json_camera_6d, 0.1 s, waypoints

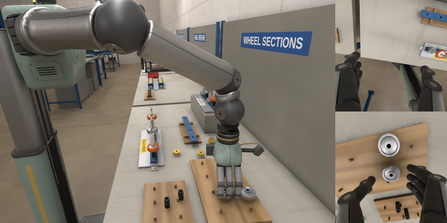R 172 216 627, 5 94 34, -7 35 -94, 69, tips 0 -44 145, 23 42 147, 0 43 147, -23 43 147. L -118 -252 1232, 5 94 35, 18 34 -93, 126, tips 0 76 145, 23 -74 147, 0 -74 147, -23 -74 147. Base. Camera 488, -5 -94 -35
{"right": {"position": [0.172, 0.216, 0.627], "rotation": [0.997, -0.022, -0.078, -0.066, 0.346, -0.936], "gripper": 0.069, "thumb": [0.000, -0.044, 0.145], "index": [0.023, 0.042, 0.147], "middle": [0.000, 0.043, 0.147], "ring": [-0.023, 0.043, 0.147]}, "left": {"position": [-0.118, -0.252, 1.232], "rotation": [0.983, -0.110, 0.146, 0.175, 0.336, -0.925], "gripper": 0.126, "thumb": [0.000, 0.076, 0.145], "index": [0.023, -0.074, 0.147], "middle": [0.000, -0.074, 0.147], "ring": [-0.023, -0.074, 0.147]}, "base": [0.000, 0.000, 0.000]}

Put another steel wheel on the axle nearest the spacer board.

{"right": {"position": [0.173, 0.238, 0.636], "rotation": [0.997, -0.024, -0.078, -0.065, 0.347, -0.936], "gripper": 0.047, "thumb": [0.000, -0.034, 0.145], "index": [0.023, 0.032, 0.146], "middle": [0.000, 0.034, 0.147], "ring": [-0.023, 0.033, 0.146]}, "left": {"position": [-0.117, -0.252, 1.232], "rotation": [0.983, -0.104, 0.148, 0.175, 0.334, -0.926], "gripper": 0.126, "thumb": [0.000, 0.076, 0.145], "index": [0.023, -0.074, 0.147], "middle": [0.000, -0.074, 0.147], "ring": [-0.023, -0.074, 0.147]}, "base": [0.000, 0.000, 0.001]}
